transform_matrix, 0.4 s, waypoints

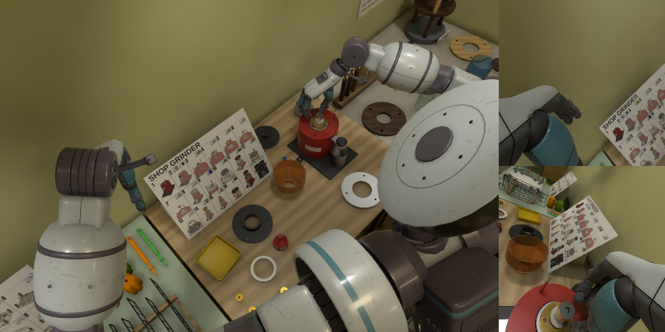R 695 -168 200, 0 4 -100, 25 97 4, 28, tips 22 33 153, 34 83 155, 9 79 153. L 520 480 508, 0 0 -100, -100 0 0, 119, tips 21 14 152, 30 -130 154, 6 -130 154. Base. Camera -4 361 1208, 51 -18 -85, -45 -89 -9
right matrix: -0.968 0.249 0.004 0.695 0.249 0.968 0.043 -0.168 0.007 0.043 -0.999 0.200; gripper: 0.028; thumb: 0.022 0.033 0.153; index: 0.034 0.083 0.155; middle: 0.009 0.079 0.153
left matrix: 0.000 -1.000 -0.004 0.520 -1.000 0.000 0.000 0.480 0.000 0.004 -1.000 0.508; gripper: 0.119; thumb: 0.021 0.014 0.152; index: 0.030 -0.130 0.154; middle: 0.006 -0.130 0.154
base: 0.000 0.000 0.000

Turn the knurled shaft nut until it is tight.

right matrix: -0.967 0.254 0.013 0.650 0.254 0.966 0.040 -0.183 -0.002 0.042 -0.999 0.201; gripper: 0.030; thumb: 0.023 0.034 0.153; index: 0.033 0.082 0.155; middle: 0.009 0.083 0.154
left matrix: 0.000 -1.000 -0.001 0.517 -1.000 0.000 -0.001 0.480 0.001 0.001 -1.000 0.509
